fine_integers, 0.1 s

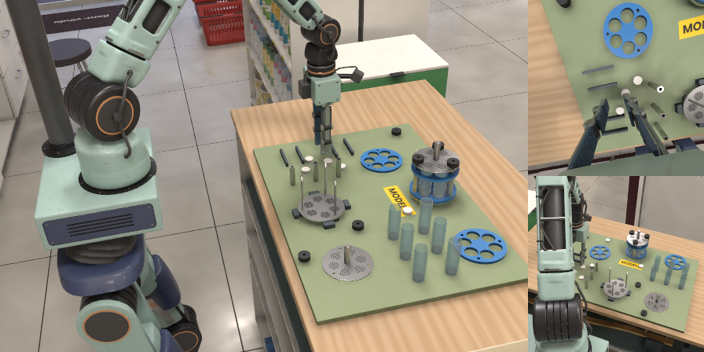R 496 186 63, 1 0 -100, 4 -100 0, 35. Base. Camera 148 -1032 832, 13 82 -56, 98 -20 -7
49580,18602,6286,-31376,-608,-84,3464,0,0,0

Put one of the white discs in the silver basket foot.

49654,18125,5830,-31415,-620,-93,3412,-13,11,1
